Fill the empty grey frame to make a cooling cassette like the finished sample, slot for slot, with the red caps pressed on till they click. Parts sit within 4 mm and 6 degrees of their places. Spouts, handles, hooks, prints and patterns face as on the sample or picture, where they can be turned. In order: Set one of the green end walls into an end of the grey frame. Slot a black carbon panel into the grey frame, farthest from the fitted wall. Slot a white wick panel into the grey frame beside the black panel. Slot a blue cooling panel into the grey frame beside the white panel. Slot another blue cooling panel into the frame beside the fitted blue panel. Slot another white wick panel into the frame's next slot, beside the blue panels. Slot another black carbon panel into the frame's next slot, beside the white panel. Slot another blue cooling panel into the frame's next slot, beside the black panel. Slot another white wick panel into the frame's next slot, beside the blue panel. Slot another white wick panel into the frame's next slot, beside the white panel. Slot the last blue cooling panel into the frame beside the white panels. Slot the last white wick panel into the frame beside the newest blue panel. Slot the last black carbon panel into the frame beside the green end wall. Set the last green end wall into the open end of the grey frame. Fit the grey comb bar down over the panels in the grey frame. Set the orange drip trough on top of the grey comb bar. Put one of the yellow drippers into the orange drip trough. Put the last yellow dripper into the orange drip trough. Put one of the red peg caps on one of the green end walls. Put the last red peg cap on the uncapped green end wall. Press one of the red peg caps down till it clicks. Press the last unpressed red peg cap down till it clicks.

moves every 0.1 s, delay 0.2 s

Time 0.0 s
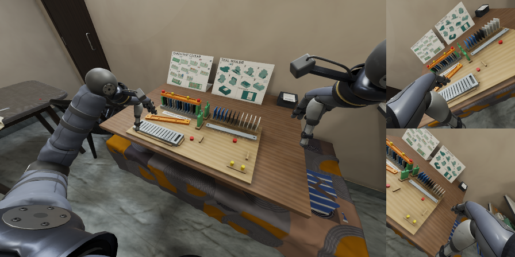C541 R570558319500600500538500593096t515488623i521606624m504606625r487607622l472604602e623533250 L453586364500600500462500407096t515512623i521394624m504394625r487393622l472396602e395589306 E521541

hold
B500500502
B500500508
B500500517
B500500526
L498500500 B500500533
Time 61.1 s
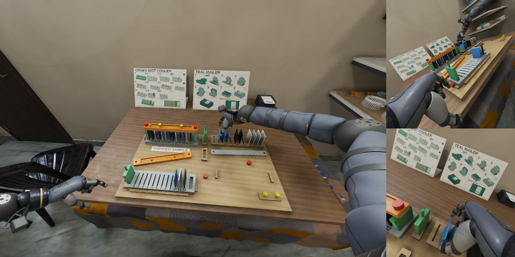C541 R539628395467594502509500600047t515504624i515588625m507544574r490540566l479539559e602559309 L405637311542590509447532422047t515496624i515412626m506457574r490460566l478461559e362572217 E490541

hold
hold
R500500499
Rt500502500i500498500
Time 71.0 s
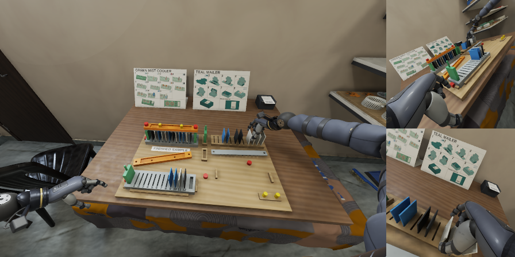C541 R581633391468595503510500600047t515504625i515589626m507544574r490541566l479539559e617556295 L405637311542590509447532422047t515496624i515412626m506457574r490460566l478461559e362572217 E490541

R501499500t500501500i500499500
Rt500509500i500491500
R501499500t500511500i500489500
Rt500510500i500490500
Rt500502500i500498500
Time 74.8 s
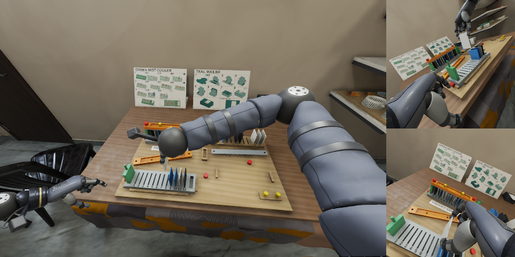C541 R472606334471596503510500600034t515512624i515578625m507545562r489543556l478542551e561546325 L405636311542590509447532422047t515496624i515412626m506457574r490460566l478461559e362572218 E490541

R500529500
R500514500
hold
hold
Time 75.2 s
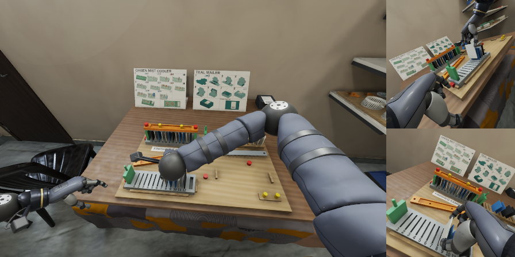C541 R471624330472596502510501600034t515512624i515578625m507545562r489543556l478542551e557557325 L405637311542590509447532422047t515496624i515412626m506457574r490460566l478461559e362573217 E490541

hold
hold
hold
R501501500501500500500
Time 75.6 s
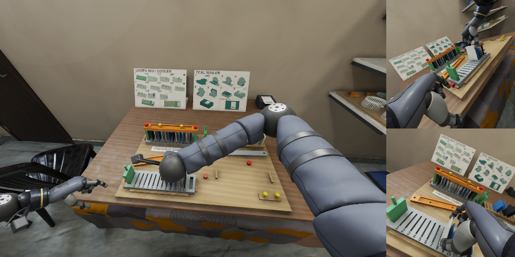C541 R471625330472596502510500600034t515512624i515578625m507545562r489543556l478542551e557558325 L405637311542590509447532422047t515496624i515412626m506457574r490460566l478461559e362573218 E490541

R501503500
R501505500
R500506500
R500506500
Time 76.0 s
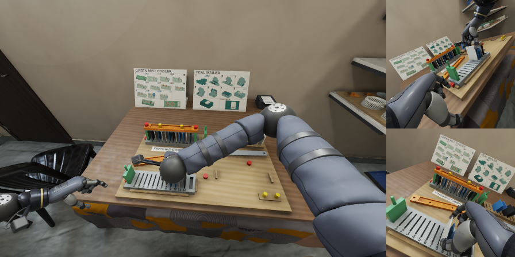C541 R472625330472596503510500600034t515512624i515578625m507545562r489543556l478542551e557558325 L405637311542590509447532422047t515496624i515412626m506457574r490460566l478461559e362573218 E490541

R500506500e497500500
R500506500
R500506500
R500506500
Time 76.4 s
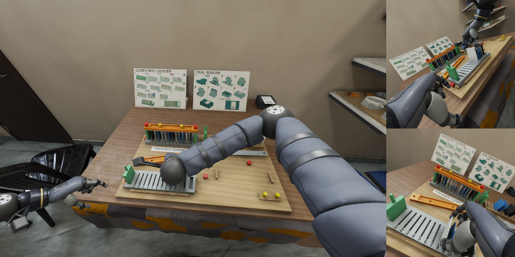C541 R472628330472596503510500600034t515512624i515578625m507545562r489543556l478542551e557559325 L405637311542590509447532422047t515496624i515412626m506457574r490460566l478461559e362573217 E490541

R500506500
R500505500
R501505500
R501505500
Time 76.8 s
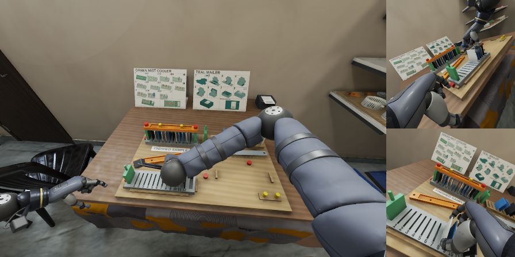C541 R471630330472596503510500600034t515512624i515578625m507545562r489543556l478542551e556560325 L405637311542590509447532422047t515496624i515412626m506457574r490460566l478461559e362572217 E490541

hold
R500501500
hold
hold
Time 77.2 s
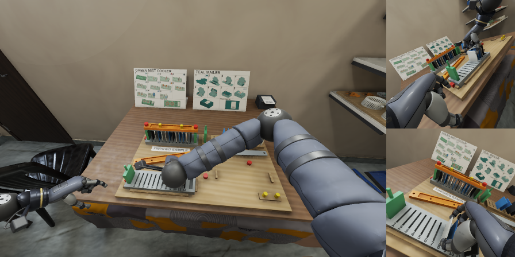C541 R472632330472596503510500600034t515512624i515578625m507545562r489543556l478542551e557561325 L405637311542590509447532422047t515496624i515412626m506457574r490460566l478461559e362572217 E490541

Rt501509499i501492499
Rt500503500i500498500
R500499499t500499500i500501500
Rt500497500i500502500
Rt500496500i500503500
Rt500496500i500505500m500500501
Rt500495500i500507500m500499505r500499502l500499501
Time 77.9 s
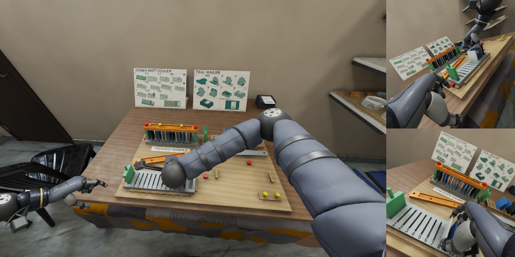C541 R472632330472596503510500600036t515511624i515580625m507545562r489543556l478542551e556562325 L405637311542590509447532422047t515496624i515412626m506457574r490460566l478461559e362572217 E490541

Rm500499506r500498506l501498505
Rm500500506r500499505l501498504
Rm499500506r500499503l501498506
R500498500m499500505r501498503
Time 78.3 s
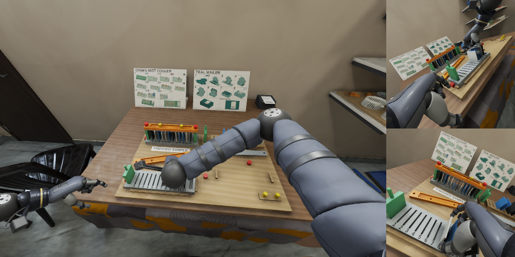C541 R472632330472596503510500600045t515506624i515587625m507544567r490541558l478541552e556561325 L405637311542590509447532422047t515496624i515412626m506457574r490460566l478461559e362572217 E490541

R500491500m500499504r501498503l500500504
R502482502r500499503l500500502
R509474506m500500501e514481501
R518472513500500501500r500501501e525478499 Le500500499
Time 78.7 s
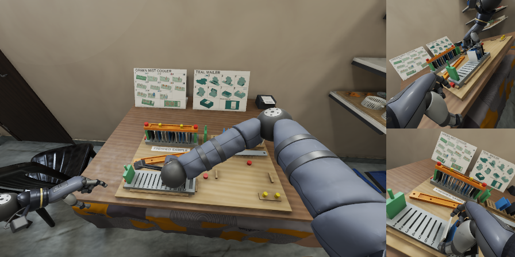C541 R471630330472596503510500600046t515505624i515588625m506544573r490539563l478539558e557561325 L405637311542590509447532422047t515496624i515412626m506457574r490460566l478461559e362572217 E490541

R530481521r500501501e538483497
R540493527r500501501e548491493
R544500531500500501500e550495489
R544500531e548495485 Le500499500
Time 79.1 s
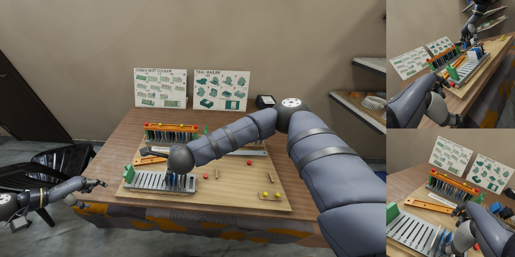C541 R479620336471596503510500599046t515505624i515588625m506544574r490540565l478539559e567553325 L405637311542590509447532422047t515496624i515412626m506457574r490460566l478461559e362572218 E490541

R544500530e546496483
R544500530e543497481
R544500531500500501500e538497480
R543500531e534497480
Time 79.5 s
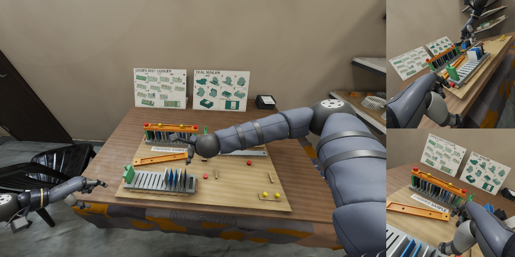C541 R498620348470595503510500600046t515505624i515588625m506544574r490540566l478539559e587551318 L405637311542590509447532422047t515496624i515412626m506457574r490460566l478461559e362573217 E490541

R544501531e529496481
R544501530e526498481
R543500531e522496483
R543500530500500501500
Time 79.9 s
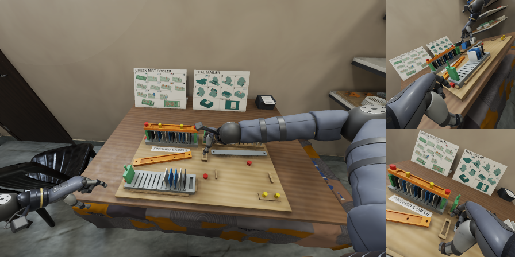C541 R514621360469595503510500600046t515505624i515588625m506544574r490540566l478539559e602550310 L405637311542590509447532422047t515496624i515412626m506457574r490460566l478461559e362572217 E490541

R543500531
R544502530
R543500531
R543500531500500501500e505495494
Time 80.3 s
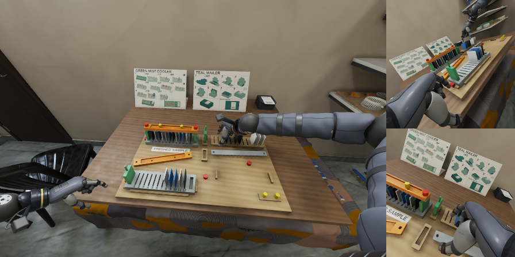C541 R535621374468595503510500600046t515505624i515588625m506544574r490540566l478539559e610550303 L405638311542590509447532422047t515496624i515412626m506457574r490460566l478461559e362573218 E490541

R543501530
R540504528
R530516521
R518527512
